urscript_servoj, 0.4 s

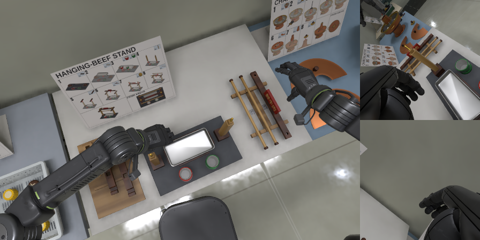R joints 80 87 -83 123 48 -42 50, 521 -341 372, 34 3 -94, 94 8 34, 81, tips 9 -12 102, 18 86 105, 3 84 105, -10 84 102, -23 83 89. L joints 79 48 -83 117 86 -59 -16, 447 74 307, 8 8 -99, -15 99 7, 46, tips 6 -11 104, 18 -69 105, 3 -69 105, -10 -69 102, -23 -70 92. Torso joints 843. Base. Camera 295 44 1047, 27 -7 -96, -25 -97 0
servoj([1.3919, 1.5132, -1.4429, 2.1450, 0.8357, -0.7387, 0.8745]) # right
rq_move(0) # right
set_thumb([0.009, -0.012, 0.102]) # right
set_index([0.018, 0.086, 0.105]) # right
set_middle([0.003, 0.084, 0.105]) # right
set_ring([-0.010, 0.084, 0.102]) # right
set_little([-0.023, 0.083, 0.089]) # right
servoj([1.3794, 0.8336, -1.4463, 2.0371, 1.5086, -1.0300, -0.2733]) # left
rq_move(110) # left
set_thumb([0.006, -0.011, 0.104]) # left
set_index([0.018, -0.069, 0.105]) # left
set_middle([0.003, -0.069, 0.105]) # left
set_ring([-0.010, -0.069, 0.102]) # left
set_little([-0.023, -0.070, 0.092]) # left
set_torso([0.843])
set_base([0.000, 0.000, 0.0000])

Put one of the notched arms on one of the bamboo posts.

servoj([1.3921, 1.5114, -1.4428, 2.1437, 0.8355, -0.7406, 0.8745]) # right
rq_move(1) # right
set_thumb([0.009, -0.011, 0.103]) # right
set_middle([0.004, 0.084, 0.105]) # right
set_ring([-0.010, 0.083, 0.102]) # right
set_little([-0.023, 0.083, 0.088]) # right
servoj([1.2444, 1.1599, -1.4321, 2.0904, 1.5913, -0.9313, -0.6211]) # left
rq_move(111) # left
set_thumb([0.006, -0.010, 0.104]) # left
set_middle([0.003, -0.070, 0.105]) # left
set_ring([-0.010, -0.068, 0.102]) # left
set_little([-0.023, -0.069, 0.092]) # left
set_base([0.000, 0.000, -0.0002])
